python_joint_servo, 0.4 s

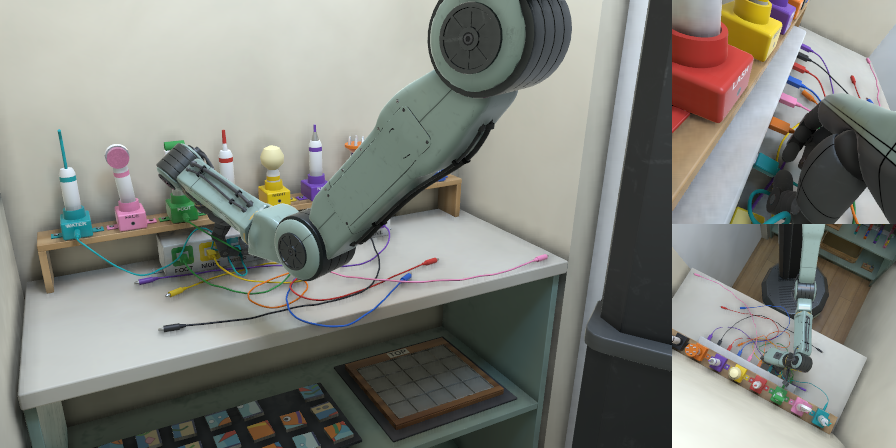R joints 9 37 70 -38 -110 111, 672 -227 33, 21 -10 -97, -61 -79 -5, 4, tips 22 40 128, 24 74 130, 8 52 90, -13 48 80. Torso joints 664. Base. Camera -127 633 533, 51 -79 -35, -84 -54 -2
arm.servo_j([0.156, 0.644, 1.217, -0.663, -1.915, 1.941])
arm.gripper.move(0.004)
arm.move_thumb(0.022, 0.040, 0.128)
arm.move_index(0.024, 0.074, 0.130)
arm.move_middle(0.008, 0.052, 0.090)
arm.move_ring(-0.013, 0.048, 0.080)
torso.move(0.664)
base.move(0.000, 0.000, 0.000)

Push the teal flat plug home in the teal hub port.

arm.servo_j([0.157, 0.644, 1.214, -0.662, -1.913, 1.941])
arm.gripper.move(0.000)
arm.move_thumb(0.022, 0.044, 0.129)
arm.move_index(0.024, 0.069, 0.130)
base.move(0.000, 0.000, -0.001)
